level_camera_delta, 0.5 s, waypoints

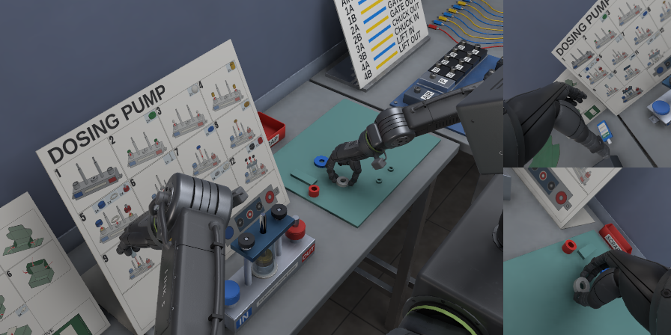R 198 912 993, 0 100 0, -90 0 44, 26, tips 14 18 105, 20 57 105, 5 57 105, -8 36 47, -18 35 43. L -139 632 525, 0 100 0, 76 0 -65, 81, tips 13 10 103, 18 -89 104, 3 -90 105, -11 -90 102, -24 -88 86. Base. Camera 934, -1 66 75, 100 2 0

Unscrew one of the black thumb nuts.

R479441469500497500517t500493500i500510500m500510500r500498505l500499503 B500500500
